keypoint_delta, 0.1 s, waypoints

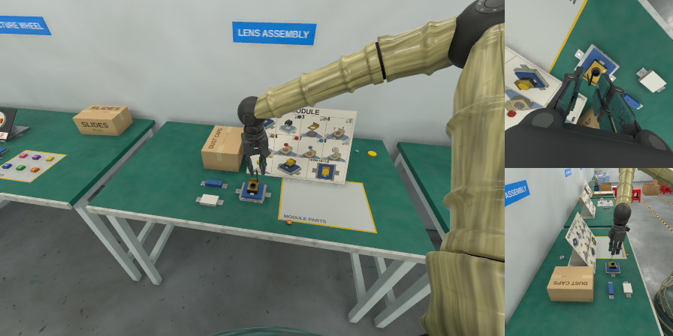R 15 524 611, 6 99 9, -98 8 -17, 26. Base. Camera 667, 0 65 76, 100 0 0

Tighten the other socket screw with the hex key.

R500500500499501501499501501 B500500500
